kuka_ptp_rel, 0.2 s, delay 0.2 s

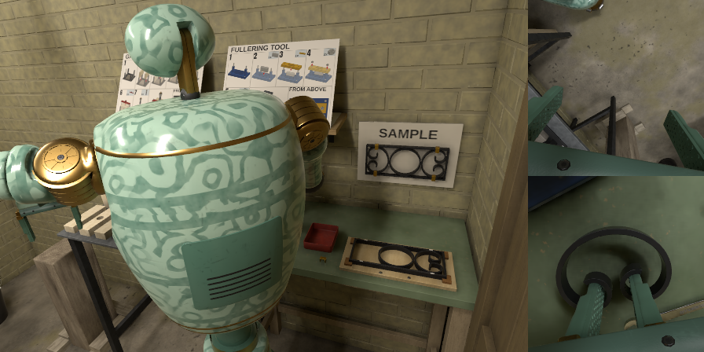R joints 33 21 -6 57 54 -106 82, 490 -392 31, -1 0 -100, 82 57 -1, 28. L joints 132 79 -144 123 114 -88 66, 336 387 259, 0 0 -100, 0 100 0, 110. Torso joints 487. Base. Camera -639 107 741, 85 -31 -42, -38 -92 -9

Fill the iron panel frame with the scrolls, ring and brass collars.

R: PTP_REL {A1 -9.72, A2 4.58, A3 2.47, A4 11.56, A5 5.00, A6 -2.00, A7 -8.34}
R: GRIP(0.2)
L: PTP_REL {A1 -0.11, A2 -0.12, A3 0.02, A4 -0.20, A5 0.03, A6 0.15, A7 -0.18}
